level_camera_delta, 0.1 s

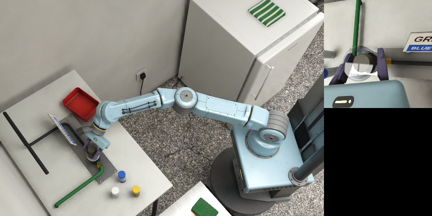R -248 1475 616, -51 62 -59, -76 0 65, 53. Base. Camera 1583, 4 87 49, 100 -5 0

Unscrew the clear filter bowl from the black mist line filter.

R500494500499501500491 B500500500
